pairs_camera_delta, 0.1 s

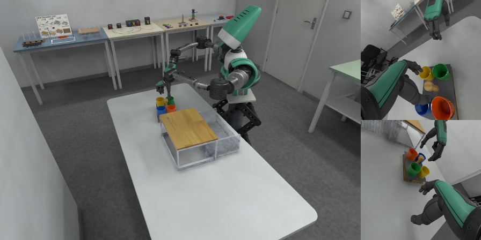R -67 -293 1774, -1 82 58, -41 52 -75, 70, tips 15 4 124, 23 89 125, 6 89 125, -10 41 66, -22 39 60. L -103 -171 1560, 2 81 59, 60 46 -65, 70, tips 15 -4 124, 24 -89 125, 6 -89 125, -10 -40 66, -21 -39 59. Base. Camera 930, -2 -81 -59

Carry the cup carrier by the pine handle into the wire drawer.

R: position x=+0 y=+1 z=+0 rotation rx=+0.0 ry=+0.0 rz=-0.1 thumb thumb_x=+0 thumb_y=-1 thumb_z=+0 index index_x=+0 index_y=+0 index_z=+0 middle middle_x=+0 middle_y=+0 middle_z=+0 ring ring_x=+0 ring_y=+0 ring_z=-1 little little_x=+0 little_y=+0 little_z=+0 | L: position x=+0 y=+6 z=+3 rotation rx=+0.0 ry=-0.8 rz=-0.5 grip=+1 thumb thumb_x=+0 thumb_y=+0 thumb_z=+0 index index_x=+0 index_y=+0 index_z=+0 middle middle_x=+0 middle_y=+0 middle_z=+0 ring ring_x=+0 ring_y=+0 ring_z=+0 little little_x=+0 little_y=+0 little_z=+0 | base forward=+0 left=+0 turn_left=+0.0
